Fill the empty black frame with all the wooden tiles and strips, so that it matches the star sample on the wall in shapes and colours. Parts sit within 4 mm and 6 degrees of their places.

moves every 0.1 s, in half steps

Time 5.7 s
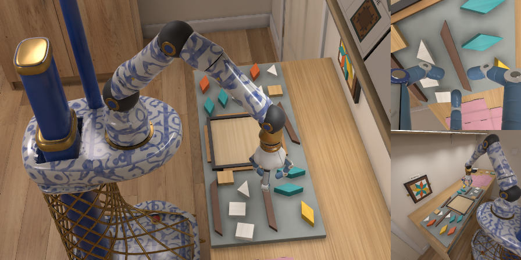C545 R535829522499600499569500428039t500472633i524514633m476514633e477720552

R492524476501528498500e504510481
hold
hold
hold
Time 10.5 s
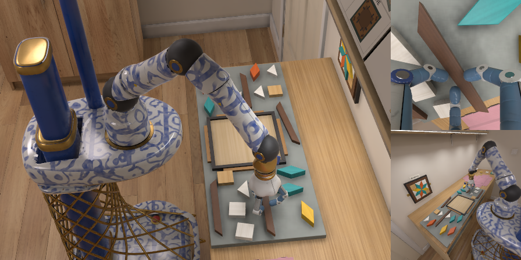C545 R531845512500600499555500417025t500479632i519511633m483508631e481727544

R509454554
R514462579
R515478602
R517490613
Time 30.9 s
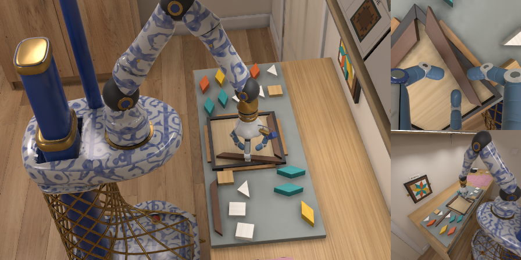C545 R524842562502599490406499466039t500472633i523514633m477514632e476717590

hold
R502500501498502499500
hold
R500500500
hold
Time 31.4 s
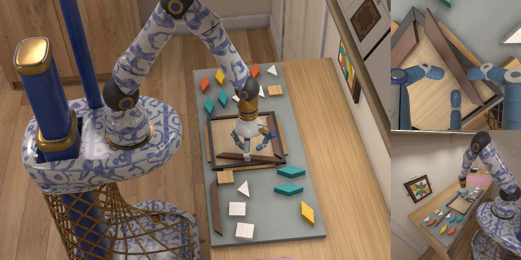C545 R524842563502599489405499468039t500472633i523514632m476514632e476717593

R499504502497502501500
R501510503494502501500
R501518503494502501500
R500522500496502502500
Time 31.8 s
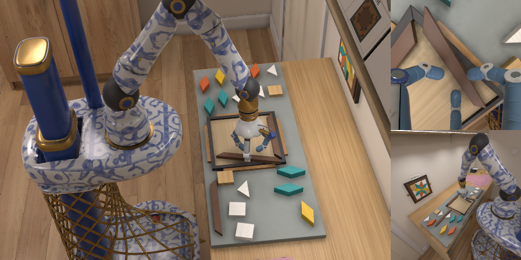C545 R524844563502599486405498469039t500472633i523514632m476514632e478719595

R499518502
R500512500
R500506500
R500502500
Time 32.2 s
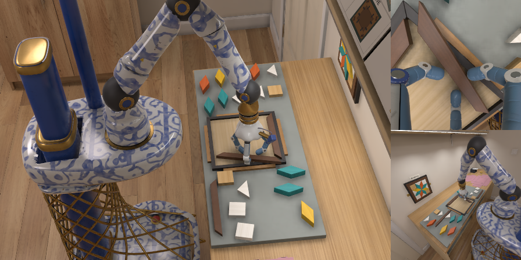C545 R524847563501599485405496470039t500472633i523514632m476514632e480721596

hold
hold
Rt500503499i498498500m502499500
Rt500506499i496497500m504498500
Rt500505500
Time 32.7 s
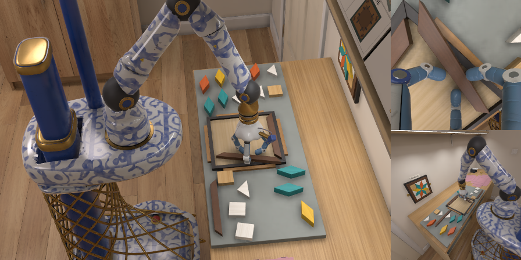C545 R524847563501599485405496470035t500475632i522513632m478513632e480721596

Rt500504500i496498500m504498500
Ri496498500m504498500
Rt500503500i499499500m504498500
Rt500503500i501500500
Rt500500499i497498499m502499499
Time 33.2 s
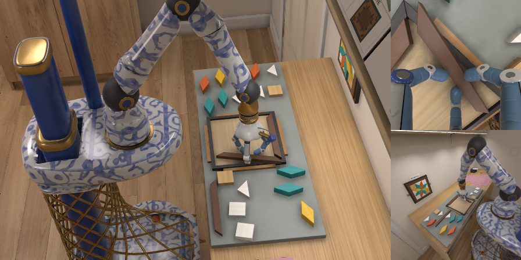C545 R524847563501599485405496470027t500479633i520511633m482510633e480721596

Rt500501498i494497497m504498497
hold
hold
R500492500
